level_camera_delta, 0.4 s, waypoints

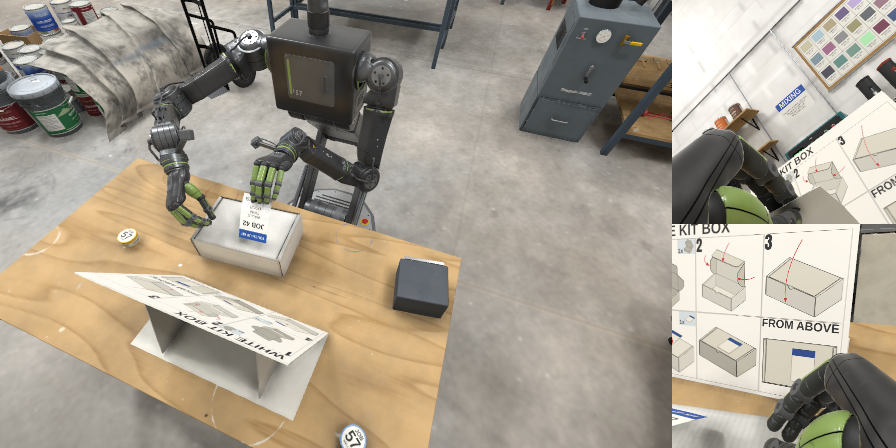R -319 633 521, 63 74 -23, -35 1 -94, 4, tips 15 38 124, 21 57 125, 4 56 125, -13 57 122, -27 59 109. L -186 576 538, -23 51 -83, 14 86 49, 0, tips 15 -42 123, 20 -52 125, 4 -54 124, -12 -50 121, -27 -51 110. Base. Camera 767, 1 78 62, 100 -1 0

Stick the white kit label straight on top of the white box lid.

R500500500500500500499t500500500i500499500m500500500r500500500l500500500 L457500510500501500501t501492497i500508497m500501500r500500500l500500500 B500500500
